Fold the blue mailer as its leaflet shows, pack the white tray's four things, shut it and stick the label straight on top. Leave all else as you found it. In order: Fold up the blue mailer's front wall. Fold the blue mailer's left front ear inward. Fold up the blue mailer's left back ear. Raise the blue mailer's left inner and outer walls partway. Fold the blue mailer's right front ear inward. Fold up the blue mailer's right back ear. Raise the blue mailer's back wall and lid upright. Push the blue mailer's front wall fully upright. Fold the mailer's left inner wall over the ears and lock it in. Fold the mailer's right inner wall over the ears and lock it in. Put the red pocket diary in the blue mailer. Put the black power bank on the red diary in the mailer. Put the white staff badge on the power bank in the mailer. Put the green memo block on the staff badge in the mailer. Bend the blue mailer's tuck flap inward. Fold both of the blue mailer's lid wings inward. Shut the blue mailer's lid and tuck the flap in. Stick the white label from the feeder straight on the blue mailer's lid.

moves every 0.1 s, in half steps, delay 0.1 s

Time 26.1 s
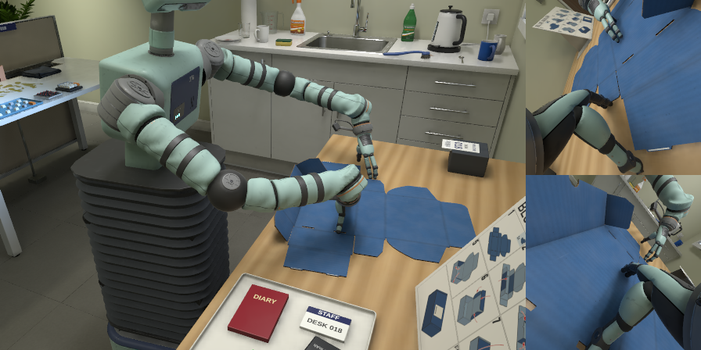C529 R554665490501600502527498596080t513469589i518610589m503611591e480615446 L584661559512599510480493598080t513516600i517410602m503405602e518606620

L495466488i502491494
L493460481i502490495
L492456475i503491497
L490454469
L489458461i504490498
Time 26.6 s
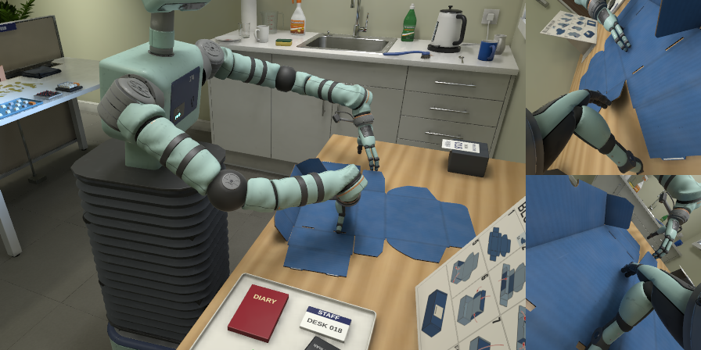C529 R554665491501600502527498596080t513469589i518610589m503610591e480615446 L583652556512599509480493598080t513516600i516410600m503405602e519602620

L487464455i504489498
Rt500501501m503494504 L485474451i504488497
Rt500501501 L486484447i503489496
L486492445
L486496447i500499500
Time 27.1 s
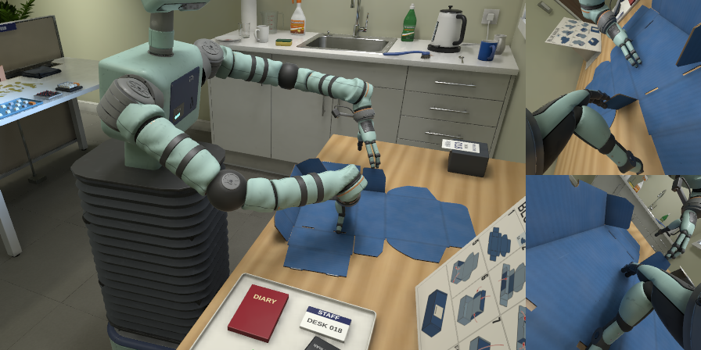C529 R554665490501600502527498596080t513469589i518610589m503611591e480615446 L580644544512599509480494598080t513516600i520397597m503405602e522599616

L484502449i498507504
L483510451i497509504
L485522453i498507503
L489530459i499503501m501499500
L492538469
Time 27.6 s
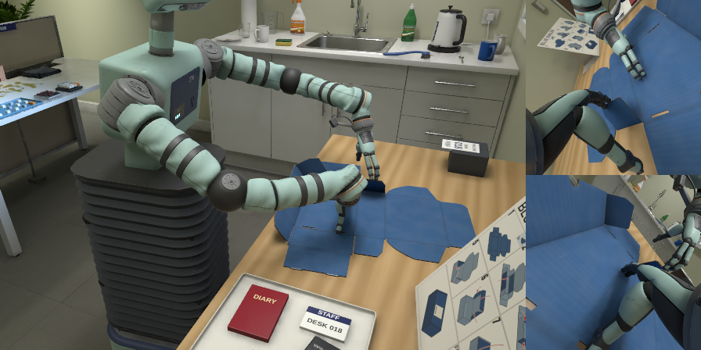C529 R554665490501600502527498596080t513469589i518610589m504611591e480615446 L577648530512599509480493598080t513516600i518403600m503405602e523600607

Rt501501501 L494546477i499503502m500498500
L495546488i499504502
L496540494m500500499
L498522498i500503501m500501500
Rm502493504
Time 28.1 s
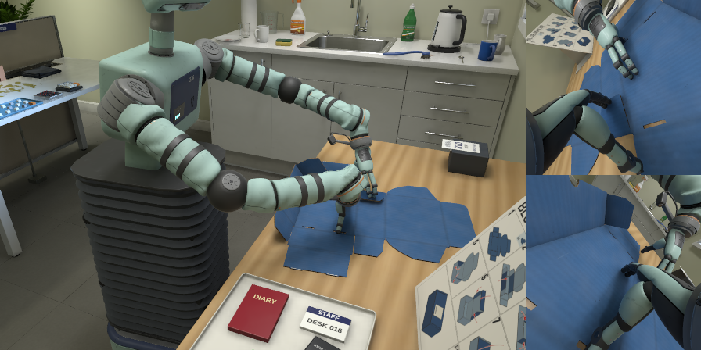C529 R554665490501600502527498596080t513469589i518610589m503611591e480615446 L575659525512599509480493598080t513516600i517406601m504404602e522607601

Rt501500500 Li500501500
hold
L498496500i501501500
Rm503493504 L500472502
Rt501501501 L500442504
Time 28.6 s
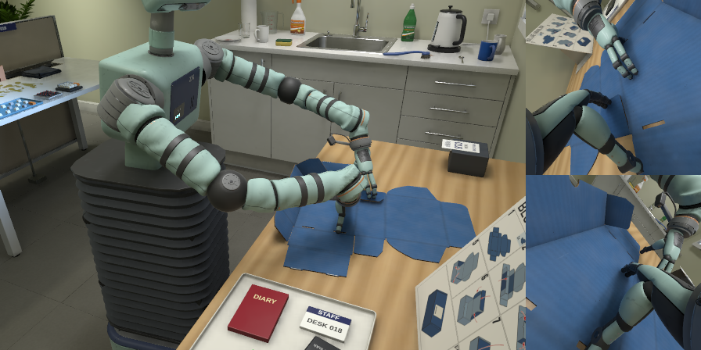C529 R554665490501600502527498596080t514469588i518610589m503611591e480615446 L576657526512599509480493598080t513516600i518407601m503405602e522606602

Rt502501501 L501424514
L506418529i500499500
L507422545e507456537
L504434558500502500500i500499500e501460546
L499464574500504500500
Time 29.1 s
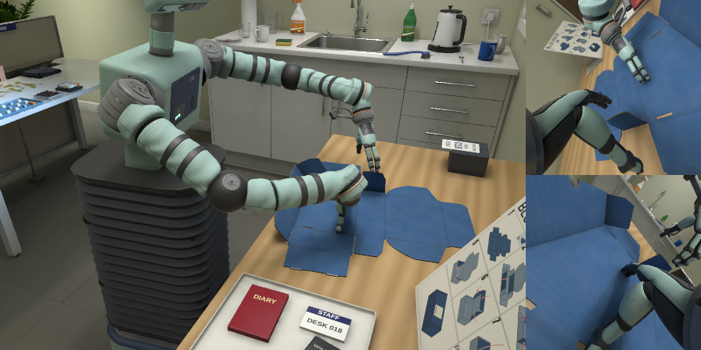C529 R554665490501600502527498596080t514469588i518610589m504611590e480615446 L577639533513599509480493598080t513516600i518406601m503405602e524597608

L492494586500506500500
L489508591500506502500
Rt502501501 L491512592502506502500
L490514589502506500500
Rm502493504 L488518587500506500500
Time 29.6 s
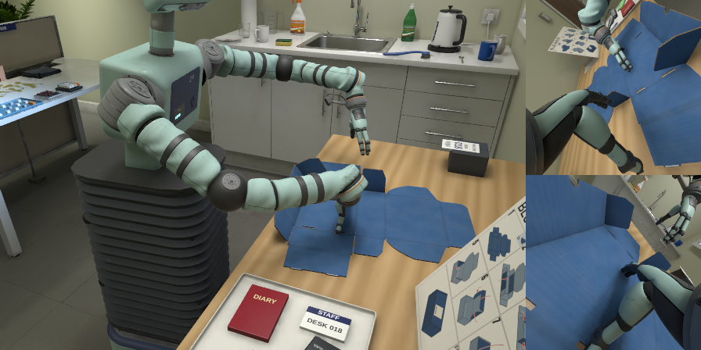C529 R554665490501600502527498596080t514469588i518610589m504611591e480615446 L575639560514599509486493599080t513516600i518405601m503405602e516595630

L484524585500506502500
L478532581
L472540576502504500500
L471546570502506500500
L469548568500506500500
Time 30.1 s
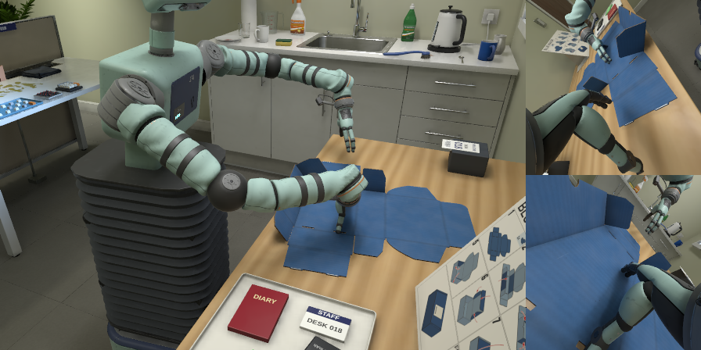C529 R554665490501600502527498596080t514469588i518610589m503611591e480615446 L569649582514599508491493599080t513516600i518405601m503405602e504596644

L471550562500504500500
L479550537
L489546511502502502500
L494530500
L496510494500500500500
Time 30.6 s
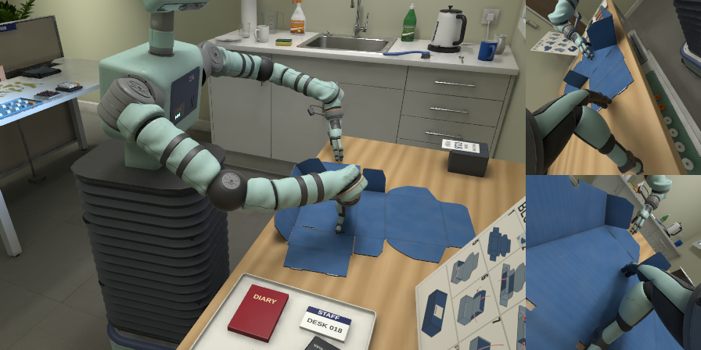C529 R554665490501600502527498596080t514469588i518610589m503611590e480615446 L564662591513599508494493600080t513516600i518405601m503405602e499601648

L497498486
Rt502501502m503493505 L495496482
L495496488
L497494492
L499486492i501495498
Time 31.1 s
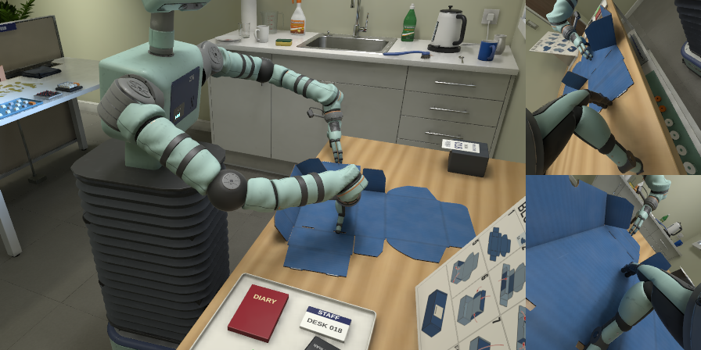C529 R554665490501600502527498596080t514469589i518610589m503610591e480615446 L563662589513599507494493600080t513516600i517409603m503405602e499601647

L497474492i501493497
Rt501501501 L495466488i501491496
L495462484
L494456477i502488495
Rt500501501m502494504 L492452471i502487495
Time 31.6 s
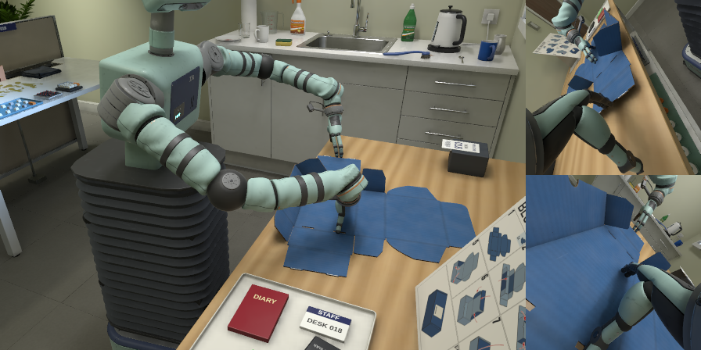C529 R554665490501600502527498596080t514469589i518610589m504610591e480615446 L563653586514599508494493600080t513516600i517412603m503406603e500597648

L492446465500504506500i502485494m500498499
L493440459499508512500i503484493
Rt500501500 L493442453495510510500i502486493
L491446451492510503500i500501501
L488454447484512497500i499507504
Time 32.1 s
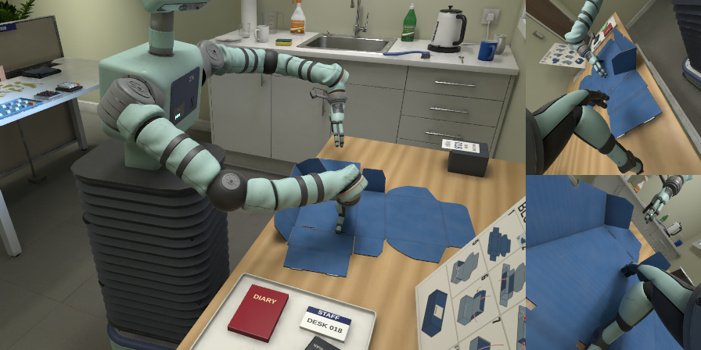C529 R554665490501600502527498596080t514469589i518610589m504611591e480615446 L561640577508600505500495600080t513516600i519397597m503404602e505593645

Rt501501501m502493504 L488464441479514490500i499508504
Rt502501501 L489478435477514488500i499505502
L487488433477514488500
Rm502494503 L485496433477514488500
L485502431477514488500
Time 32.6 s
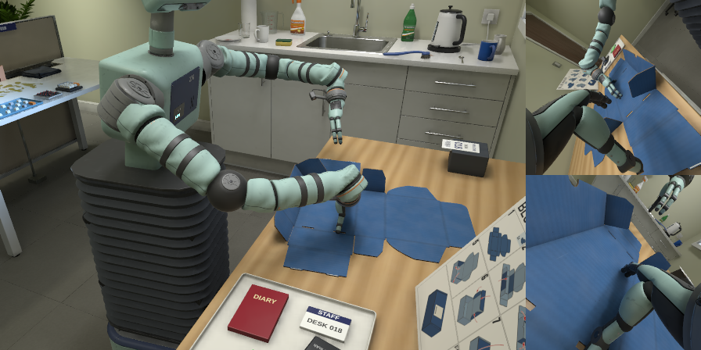C529 R554665490501600502527498596080t514469588i518610589m504611591e480615446 L558634559517597484513514598080t513516600i518405601m503404602e507597641

Rt502501501 L487510435481510491500e506538472
L486518439485506491500e506536474
L484520441487504491500
Rm502494504 L486520447488502493500
Rt503501501 L490510467
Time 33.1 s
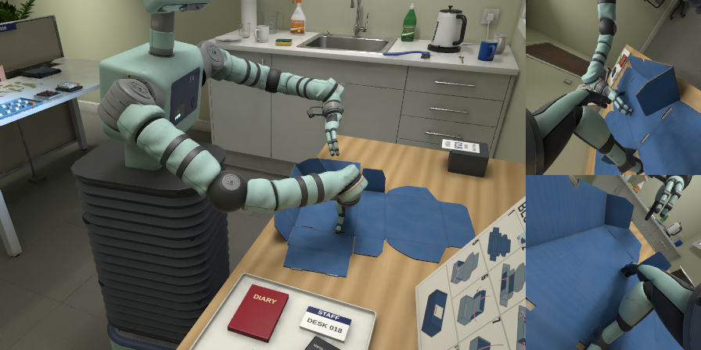C529 R554665490501600502527498596080t515468588i518610589m504611590e480615446 L555638540524591466523529593080t513516600i518405601m503404602e508610633

Rt503501501 L495502490498500498500
Rt502501502
hold
Rm501494505 L502498506
Rt501501501 L509498537508494503500
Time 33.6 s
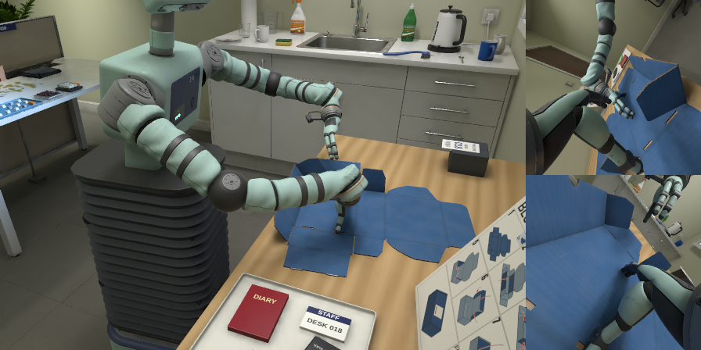C529 R554665490501600501527498596080t515469589i518610589m504611590e480615446 L554639538524591465523529593080t513516600i518405601m503404602e508611633

L519498572514490505500
L524498590518488507500
Rt501501501 L523498592518488507500
L522504590520486507500
Rt500501501 L518510589520486507500
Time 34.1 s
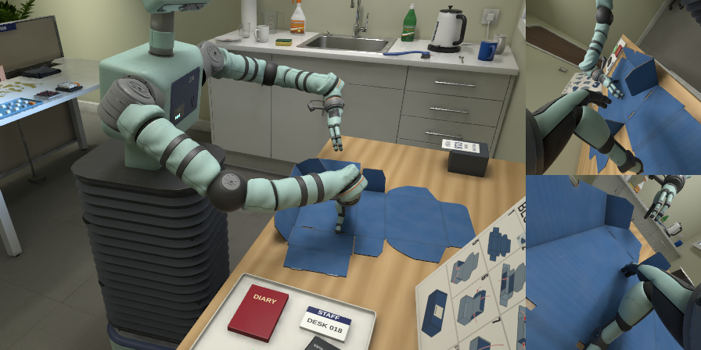C529 R554665490501600502527498596080t515469589i518610589m503611591e480615446 L560639560522595480512517598080t513516600i518405601m503404602e505603641

L514514587520486507500
L514518587521484510500
L512522587523484510500
Rm502494504 L510528583522486508500
L508550557514492505500
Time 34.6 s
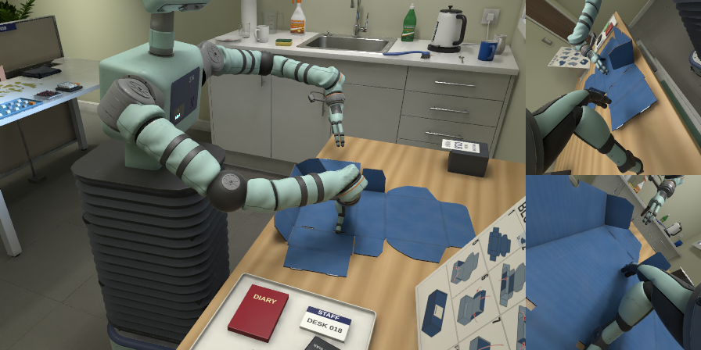C529 R554665490501600502527498596080t514469589i518610589m503611591e480615446 L564646588515599504496497600080t513516600i518405601m503404602e499595650

L504568528508496503500
L501548510
Rm502494503
hold
L498496498
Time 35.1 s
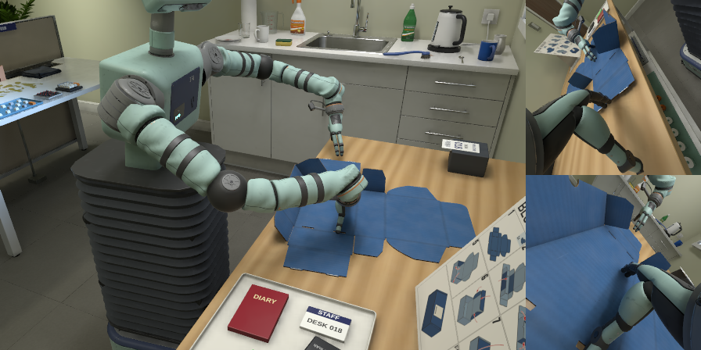C529 R554665490501600502527498596080t514469589i518610589m504611591e480615446 L564656592513599507494493600080t513516600i518405601m503404602e499599649

L498500498
L496518498
Rt500501500 L496534496
L496526494
Rm502494504 L497510492
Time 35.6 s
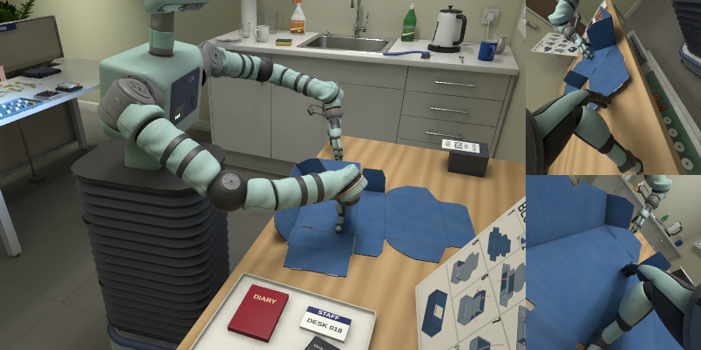C529 R554665490501600502527498596080t514469588i518610589m504611590e480615446 L564661591513599507494493600080t513516600i518405601m503404602e498601648

Rt501501501 L495500486
L493496479
Rt502501501 L495494484
L497492490
L497484492i501496498
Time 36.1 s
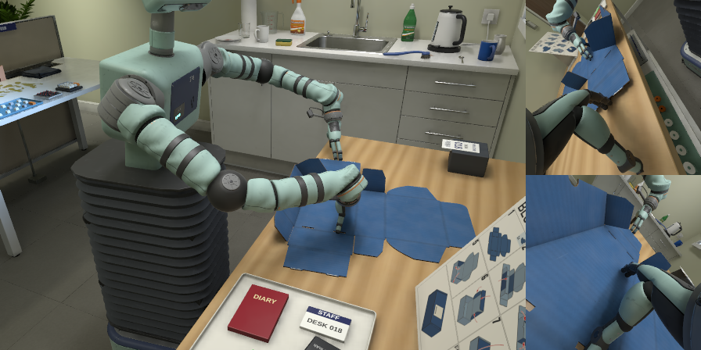C529 R554665491501600502527498596080t515468588i518610589m504610591e480615446 L563662589514599508494493600080t513516600i517409603m503408603e499602648

L495472490i501495498m501495499
L495462486i501494497
Rt502502501 L495454482i501493497m501494499
Rt502502502 L494448475i501492497
Rm501495505 L492444467502502504500i501493497m501496499
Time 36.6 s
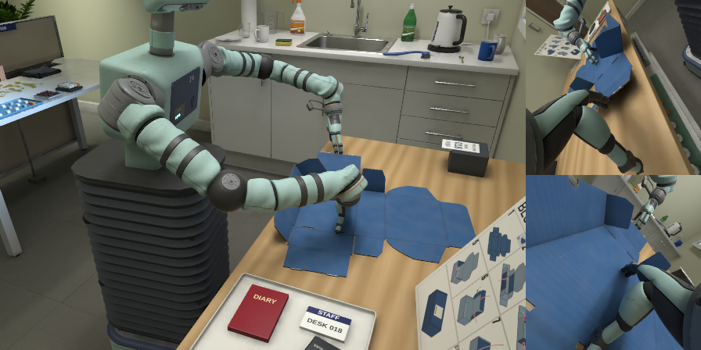C529 R554665490501600502527498596080t515469588i518610589m504610590e480615446 L562651585514599507494493600080t513516600i518406601m504404602e500597648

L493438463501506510500
L493432457497508514500
L490440445490512505500
L487454435480516495500
L485466431477516490500m499500500e509514485
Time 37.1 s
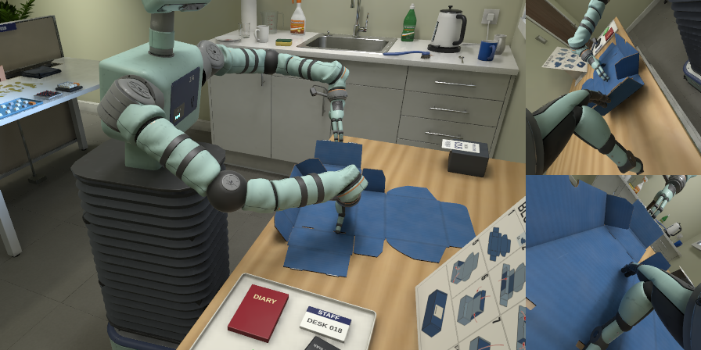C529 R554665490501600502527498596080t515469588i518610589m504611591e480615446 L560636572510599499504501600080t513516600i518403600m504402602e505594644

Rm501495503 L485478427475516488500i500499500m500501500e509522483
L485488425473516486500m500501500
L485500425475514486500i500500501m500502501
L485510427479512488500i500501501
L485516431483508491500m500501500
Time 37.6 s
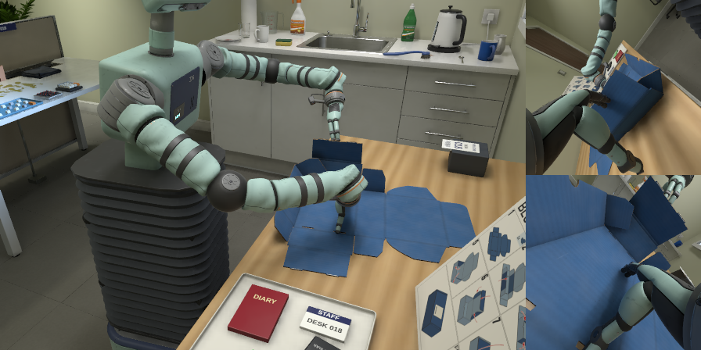C529 R554665490501600502526498596080t515469588i518610589m504611591e480615446 L556635551520595474519522596080t513516600i518402600m504404602e507603638

Rm501495503 L485520433485504491500i501502501
L484522439487504491500i501502500
L489514463492502493500i501502500
Li500502500
hold
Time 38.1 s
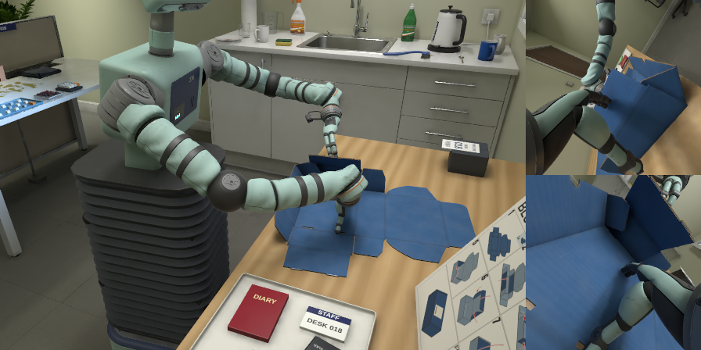C529 R554665490501600502526498596080t515469588i518610589m503611591e480615446 L554639538524590465523530593080t513516600i518405601m504404602e508611633

Rt501501501
hold
hold
L500500500
L500502500
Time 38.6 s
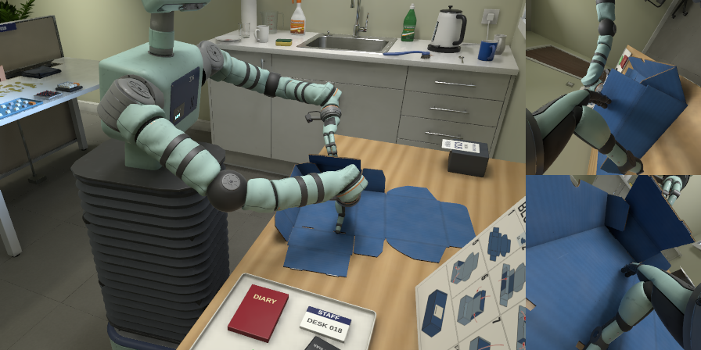C529 R554665490501600502526498596080t515469588i518610589m503611591e480615446 L554639539524590465523530593080t513516600i518405601m504404602e508611633

hold
hold
hold
R494488498t498506506i500494505m500493506 L505480518508498499500t500505497i501495496m500494496
R492466495t498511509i500489509m500488509 L509460539514494499500t501511493i501488491m500489492
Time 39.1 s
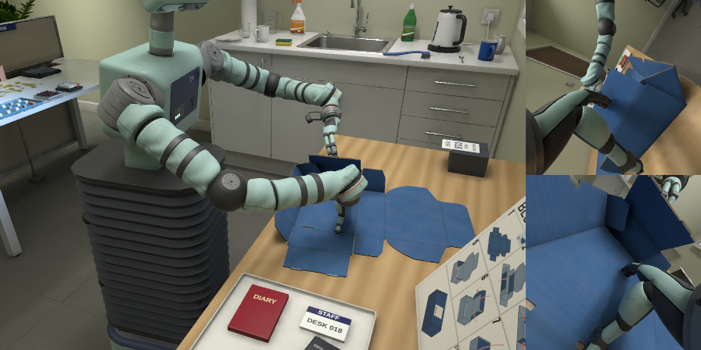C529 R553665490501600501526499596080t515470590i518609591m504609593e480615445 L554638540525591467523527593080t513517600i518405600m504403601e508610634

R489434487t498511509i500489509m500488509 L511446547514484505500t498514490i501482486m500488491
R482412477t499508506i500488509m500488508 L507442543509476513500t500510491i500484486m500490492
R474408470500506500500i500486508m500488507 L503446516507466519500i500489490
R471416464502514498500t500504502i500484506m500488504 L499456484506460523500i499497497
R463440455506526494500t500505502i500485503m500487501 L494478445507462521500i499503504
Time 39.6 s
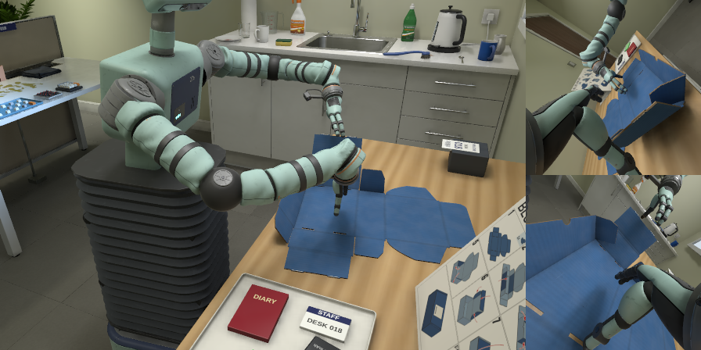C529 R549646485501600500530500595080t513482599i518591603m504591605e478608436 L556626548520596480499520598080t513531589i519385584m504390591e508597640

R453464451511540493500t500507503m500488500 L490500417509468519500i499505505
R449482450513548491500t500507503i500491500m500488500 L487506405511470517500i500504504
R449494452511548489500t500510503i500495500m500494500 L485508403511472515500i500502502
R449498456511550489500t500510502i500495500m500495500 L485512405511472515500
R449500458511550489500t500508501i500497500 L486520409509474513500
